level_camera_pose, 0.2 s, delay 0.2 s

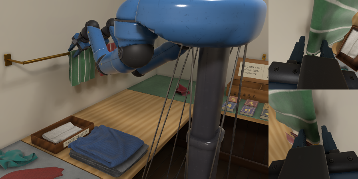R -261 296 1641, -60 70 38, -59 -71 38, 40. L -357 297 1489, -60 70 38, 59 71 -38, 40. Base. Camera 769, 1 33 94, 100 -2 0
R435574660440570538441429538040 L411574622440570538559571462040 B500500500

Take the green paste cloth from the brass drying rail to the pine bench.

R435574660440570538440429538037 L411574622440570538559571462034
